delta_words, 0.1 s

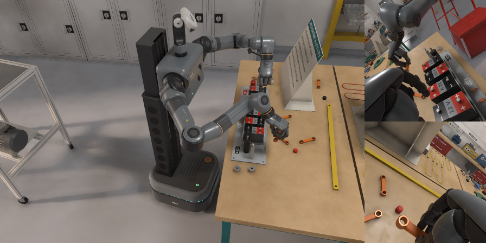R 386 1093 1036, 1 100 -1, 89 -1 -45, 9, tips 17 33 123, 24 58 125, 6 58 124, -14 42 57. L 360 1026 1351, -1 100 0, 9 0 100, 37, tips 17 -9 124, 27 -83 125, 6 -44 75, -13 -40 66. Base. Camera 1229, -5 68 73, 100 7 0

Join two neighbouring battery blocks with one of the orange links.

R left 32 up 12 away 56 ccw 7 close 9t502515495i499490497m500492496r500499500 L right 0 close 1t500500500i500500500m500500500r500500500 B500500500
